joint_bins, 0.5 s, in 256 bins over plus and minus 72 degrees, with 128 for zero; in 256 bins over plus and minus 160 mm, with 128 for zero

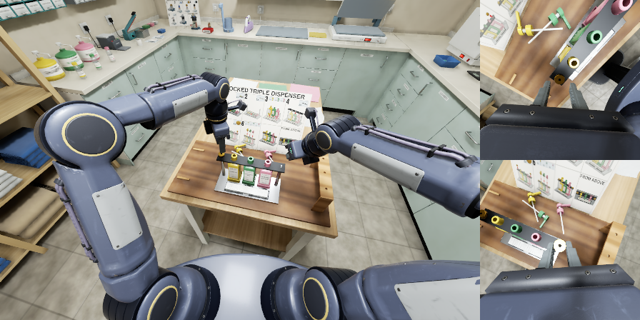R joints 0 0 14 116 -27 40 11, 443 -176 235, 50 13 -86, 26 -97 0, 23. L joints -17 35 11 76 -24 80 143, 504 78 216, 0 0 -100, -94 -35 0, 38. Torso joints 524. Base. Camera 49 1 673, 64 1 -77, 1 -100 0

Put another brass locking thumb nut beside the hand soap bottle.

123 136 131 133 105 125 165 0 128 128 128 128 128 128 128 88 128 128 128 128
